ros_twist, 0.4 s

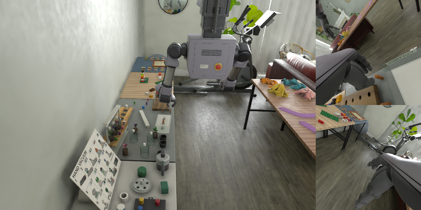R 620 -250 203, 0 0 -100, 100 0 0, 96, tips 15 -12 123, 26 105 124, 5 106 125, -16 106 122, -40 102 103. L 392 230 79, 20 4 -98, -18 98 0, 21, tips 15 -29 124, 22 -65 125, 5 -65 125, -11 -40 66, -27 -38 59. Base. Camera -1537 257 1092, 89 4 -46, 5 -100 1

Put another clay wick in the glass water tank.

right_twist: {linear: {x: 0.000, y: 0.000, z: 0.000}, angular: {x: 0.00, y: 0.00, z: 0.00}}
right_gripper: {position: 0.096}
right_thumb: {thumb_x: 0.000, thumb_y: 0.000, thumb_z: 0.000}
right_index: {index_x: 0.000, index_y: 0.000, index_z: 0.000}
right_middle: {middle_x: 0.000, middle_y: 0.000, middle_z: 0.000}
right_ring: {ring_x: 0.000, ring_y: 0.000, ring_z: 0.000}
right_little: {little_x: 0.000, little_y: 0.000, little_z: 0.000}
left_twist: {linear: {x: 0.003, y: -0.001, z: -0.008}, angular: {x: 0.00, y: -0.01, z: -0.02}}
left_gripper: {position: 0.021}
left_thumb: {thumb_x: 0.000, thumb_y: 0.000, thumb_z: 0.000}
left_index: {index_x: 0.000, index_y: 0.000, index_z: 0.000}
left_middle: {middle_x: 0.000, middle_y: 0.000, middle_z: 0.000}
left_ring: {ring_x: 0.000, ring_y: 0.000, ring_z: 0.000}
left_little: {little_x: 0.000, little_y: 0.000, little_z: 0.000}
cmd_vel: {linear: {x: 0.000, y: 0.000}, angular: {z: 0.000}}
